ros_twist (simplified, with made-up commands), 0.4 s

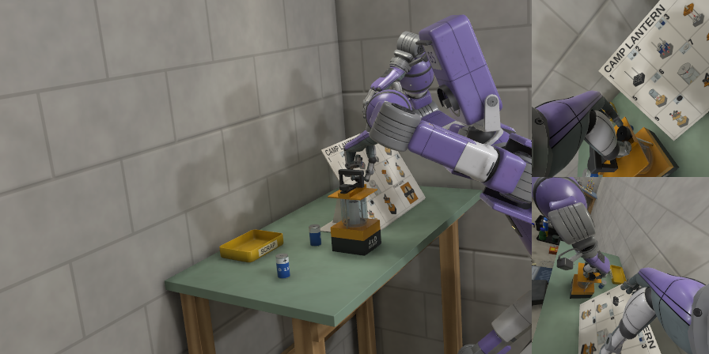R 302 -300 351, 0 0 -100, 94 34 0, 96, tips 15 -12 123, 21 106 124, 4 106 125, -13 107 122. L 414 -155 200, 11 14 -98, -79 62 0, 17, tips 15 -25 124, 16 -70 125, 6 -44 68, -10 -40 61. Base. Camera 593 1596 643, 5 -97 -23, -99 -3 -11

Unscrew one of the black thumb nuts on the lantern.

right_twist: {linear: {x: 0.000, y: 0.000, z: 0.000}, angular: {x: 0.00, y: 0.00, z: 0.00}}
right_gripper: {position: 0.096}
right_thumb: {thumb_x: 0.000, thumb_y: 0.000, thumb_z: 0.000}
right_index: {index_x: 0.000, index_y: 0.000, index_z: 0.000}
right_middle: {middle_x: 0.000, middle_y: 0.000, middle_z: 0.000}
right_ring: {ring_x: 0.000, ring_y: 0.000, ring_z: 0.000}
left_twist: {linear: {x: -0.002, y: 0.000, z: -0.003}, angular: {x: 0.00, y: 0.01, z: -1.71}}
left_gripper: {position: 0.019}
left_thumb: {thumb_x: 0.000, thumb_y: 0.000, thumb_z: 0.000}
left_index: {index_x: -0.002, index_y: -0.003, index_z: 0.000}
left_middle: {middle_x: 0.000, middle_y: 0.000, middle_z: 0.012}
left_ring: {ring_x: 0.000, ring_y: 0.000, ring_z: 0.012}
cmd_vel: {linear: {x: 0.000, y: 0.000}, angular: {z: 0.000}}
